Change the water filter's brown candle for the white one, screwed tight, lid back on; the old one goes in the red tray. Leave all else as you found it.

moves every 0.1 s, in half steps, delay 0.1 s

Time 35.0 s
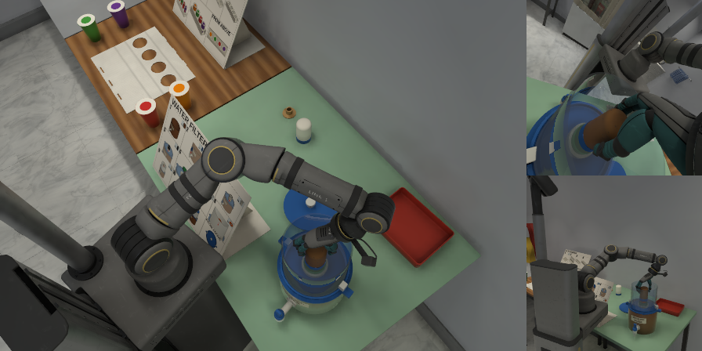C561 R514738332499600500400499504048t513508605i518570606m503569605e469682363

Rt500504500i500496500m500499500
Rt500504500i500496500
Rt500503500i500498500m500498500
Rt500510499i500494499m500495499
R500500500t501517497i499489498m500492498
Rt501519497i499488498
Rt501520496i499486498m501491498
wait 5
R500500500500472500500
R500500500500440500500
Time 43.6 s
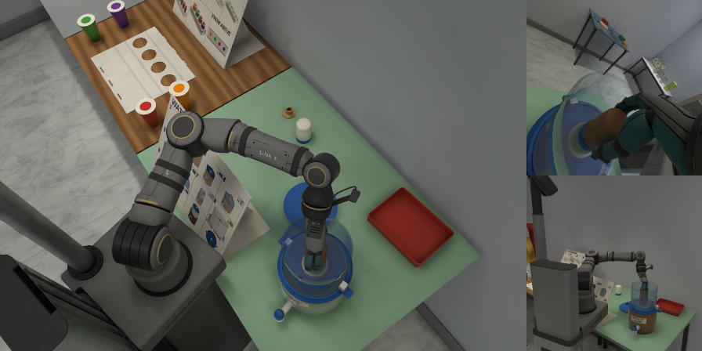C561 R514738332501600499457499410060t513503605i518576605m503575605e450697386

R503498499502634501500e600462420
R503496499502634501500e584428405
R503494499502624501500e564422402
R502492501503606499500e544432413
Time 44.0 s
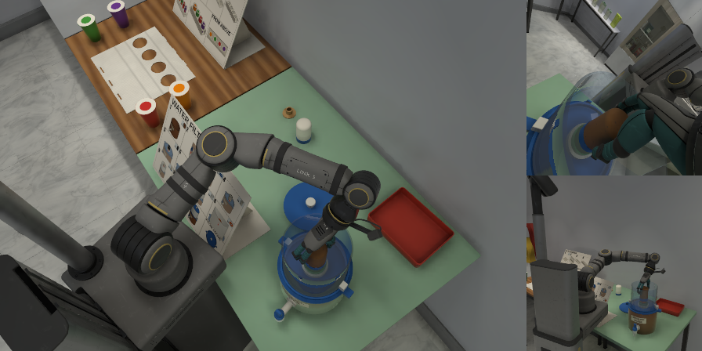C561 R514738332499600499404499472060t513503605i518576605m503575605e466688371

R502494501503574499500e523452438
R501494503503540499500
hold
hold
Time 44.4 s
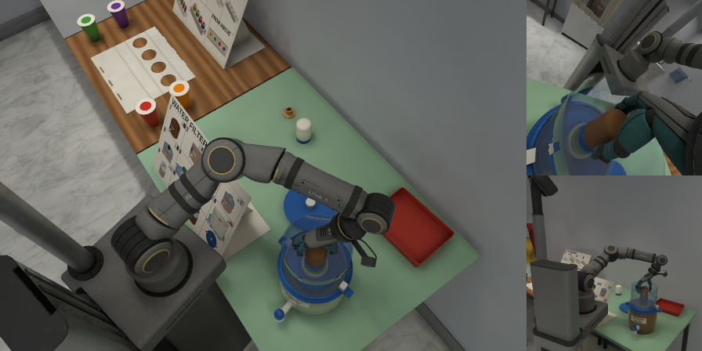C561 R514737332499600500400499506060t513503605i518576605m503575605e469683363

R500498500
hold
Rt500505500i500496500m500495500
hold
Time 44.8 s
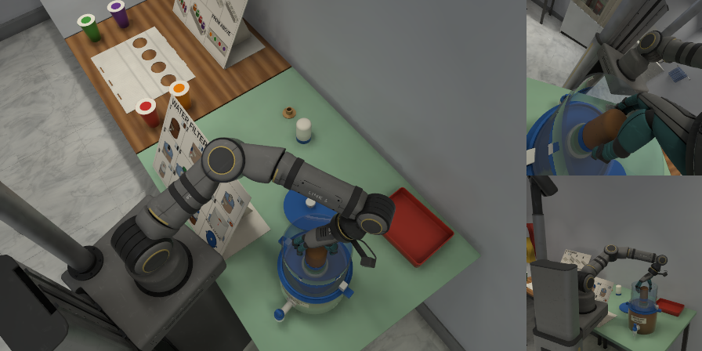C561 R514737332499600500400499506059t513503605i518575606m503575605e469682363

Ri500496500m500495500
Rt500504500i500496500m500495500
Rt500504500i500496500m500495500
Rt500504500i500496500m500495500
